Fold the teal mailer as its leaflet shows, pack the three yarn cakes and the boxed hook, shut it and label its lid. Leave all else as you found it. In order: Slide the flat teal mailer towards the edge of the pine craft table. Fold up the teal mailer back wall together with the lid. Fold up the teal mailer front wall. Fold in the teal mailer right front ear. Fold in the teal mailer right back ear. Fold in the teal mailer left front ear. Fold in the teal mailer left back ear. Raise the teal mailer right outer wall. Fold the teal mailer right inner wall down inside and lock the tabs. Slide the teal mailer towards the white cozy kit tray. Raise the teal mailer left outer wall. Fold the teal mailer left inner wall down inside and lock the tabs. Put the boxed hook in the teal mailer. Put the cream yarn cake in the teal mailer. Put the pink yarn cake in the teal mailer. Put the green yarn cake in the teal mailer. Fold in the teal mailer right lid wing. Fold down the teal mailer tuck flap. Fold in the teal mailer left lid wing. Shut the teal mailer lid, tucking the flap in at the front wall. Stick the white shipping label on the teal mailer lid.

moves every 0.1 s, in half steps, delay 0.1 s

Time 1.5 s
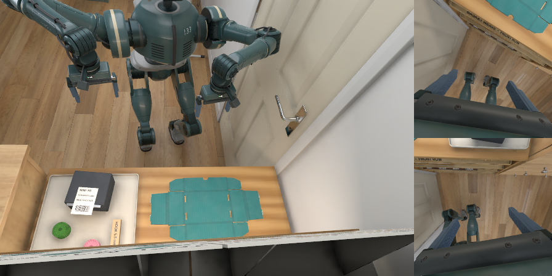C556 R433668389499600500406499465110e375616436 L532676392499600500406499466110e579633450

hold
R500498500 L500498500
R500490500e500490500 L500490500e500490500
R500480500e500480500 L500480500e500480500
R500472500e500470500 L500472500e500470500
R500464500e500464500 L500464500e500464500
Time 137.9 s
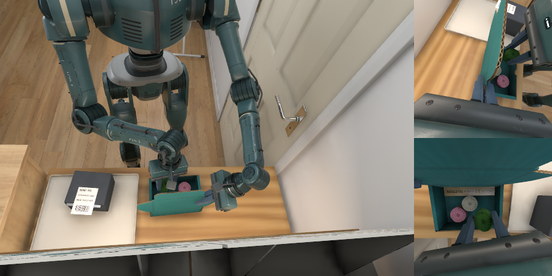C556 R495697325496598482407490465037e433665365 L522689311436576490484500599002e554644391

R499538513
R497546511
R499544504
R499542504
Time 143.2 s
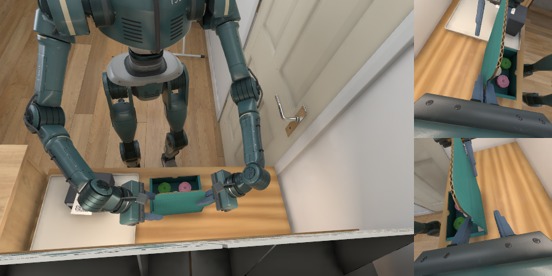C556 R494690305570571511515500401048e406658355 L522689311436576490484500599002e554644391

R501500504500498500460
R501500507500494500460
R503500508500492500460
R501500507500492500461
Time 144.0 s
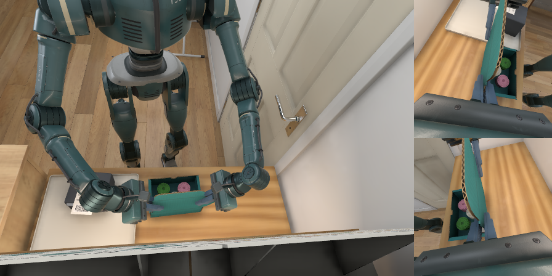C556 R494690307569571515521500402006e407658355 L522689310436576489484500599002e554644391

hold
L500500500501502499538
hold
L500500500500500500500
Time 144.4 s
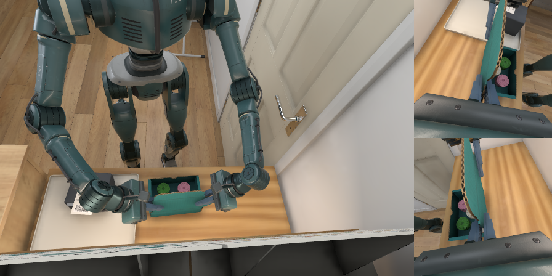C556 R494690307569571515521500402006e407658355 L522689311437577490485500599017e554643391

hold
hold
hold
hold
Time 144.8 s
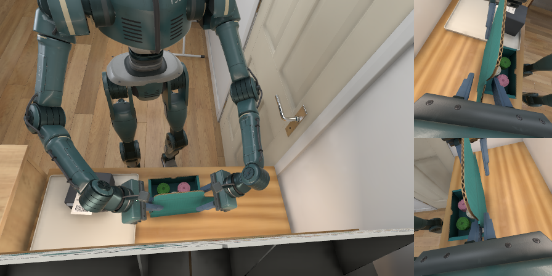C556 R494690306569571515521500402006e407658355 L522689311437577490484500599040e554643391

hold
L516482498
L544452495500500503500
L558432490496500501500
L551432485491498494500
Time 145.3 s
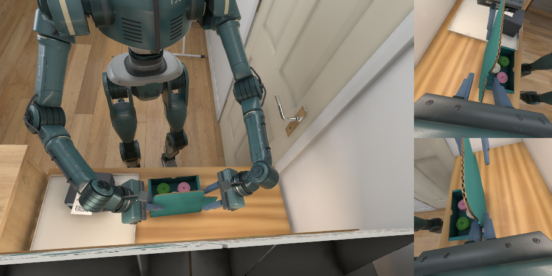C556 R494690306569571515521500402006e407658355 L528682310436576489484500599040e556641391

L530436479487498482500
L507442470480496469500
L479450468477496463500
L456462471477494461500
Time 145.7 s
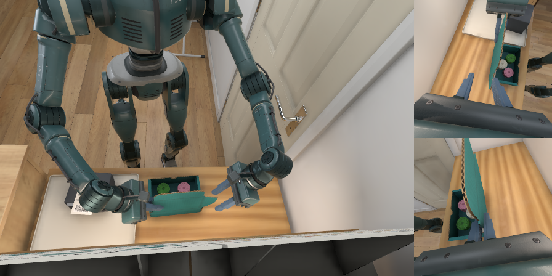C556 R494690307569571515521500402006e407658355 L531668304453585477484517597040e561636390

L436474474480492461500
L421482478483492463500
L424490492488494472500
L446498515498496487500
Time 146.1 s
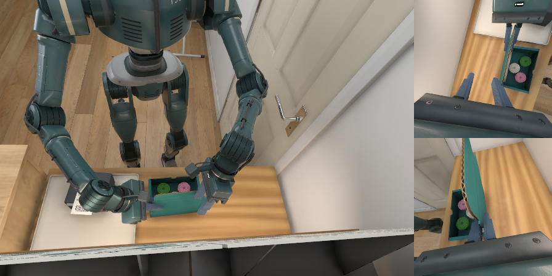C556 R494690307569571515521500402006e407658355 L516664300478591464486533593040e555635386

L469508531508498500500
L482516538517500503500
L485522541520500503500
L485530541521500504500
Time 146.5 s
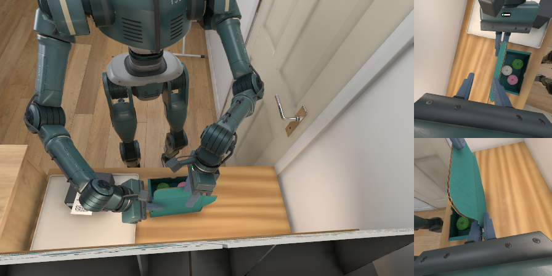C556 R494690307569571515522500402006e406658355 L512665306479593471484526595040e554636387

L489540537520502506500
L492546528518502504500
L493548518518500504500
L496548507518500504500
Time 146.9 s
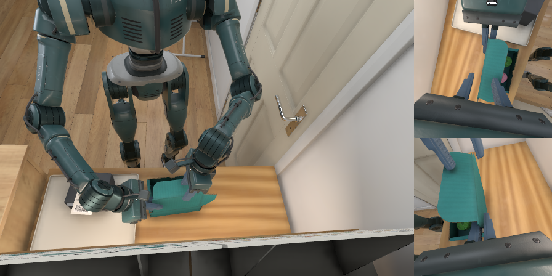C556 R493690307569571516523500403006e406657355 L510673312477596484484512598040e553639387

L497546494518500504500
L500544483516500504500
L501536484511500503500
L500520492
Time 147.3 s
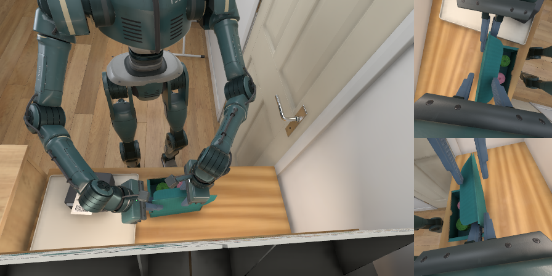C556 R494690307569571515521500402006e407657355 L510681310475597496484500599041e547637384

L501508496
hold
hold
L504488510496500501503
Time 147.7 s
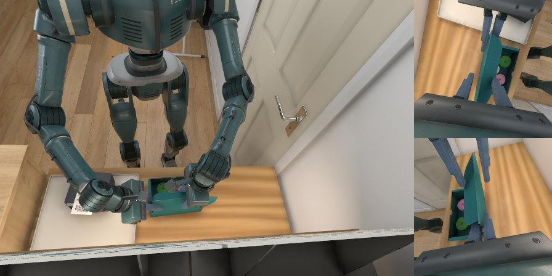C556 R494690306569571515520500402006e407658355 L510682310475597496484500599041e546637384

L513472521492500503500
L533468524492500509500
L550474521493500516500
L569482515495500523500
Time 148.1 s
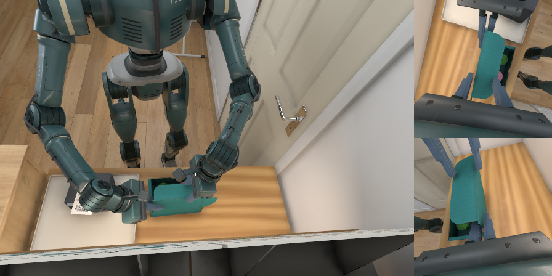C556 R494690307569571515521500402006e407658355 L516675314469595490484505599044e556640390

L581486509496498530500
L581490495495490531500
L575494478495482531500
L568500460495470531500
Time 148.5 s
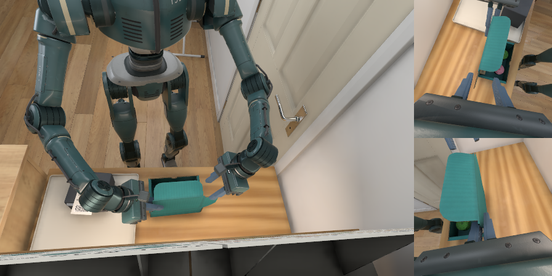C556 R494690307569570515521500402006e407658355 L533673314450585483476505597044e564642396

L559508449496462530500
L538528450496466524500
L515546462496474518500
L493566476496486513500
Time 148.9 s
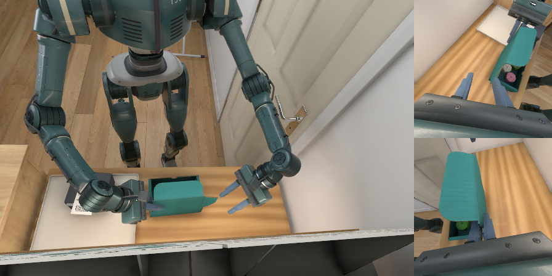C556 R494690307569570515521500402006e407658355 L542679304440573468452500588044e563643396

L477574489496494507500
L477552514499506504500
L485518535500514500500
L486502543500520500500e517512523
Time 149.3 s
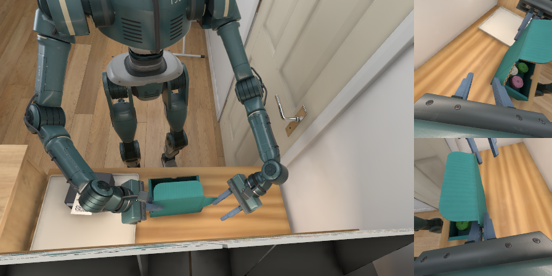C556 R494690307569571515521500402006e407658355 L538689306437571468455500589043e560647397

L482500541500520500500
L473500536500522500500
L463500529500524500500
L459500516503524500500
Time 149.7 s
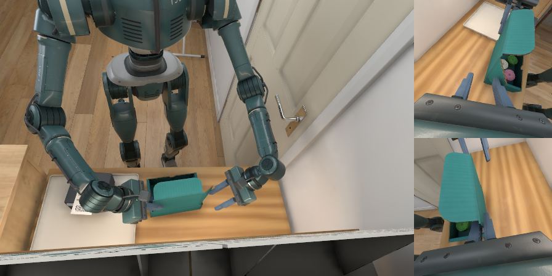C556 R494690307569571517523501403006e407657354 L533689313433571478469501595043e561649400

L456500505503522500500
L456500496500518500500
L457500489500514500500
L463498478500508500500
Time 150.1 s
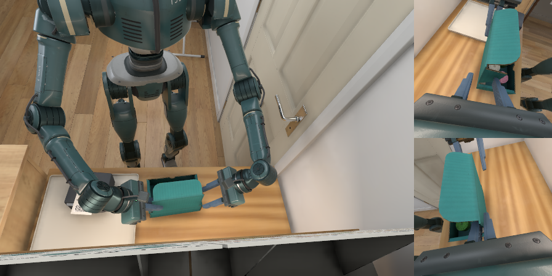C556 R493690306569571515521500402006e406657355 L524689313431571487482500598044e556646394

L469498472500504500500
L480498480
hold
hold
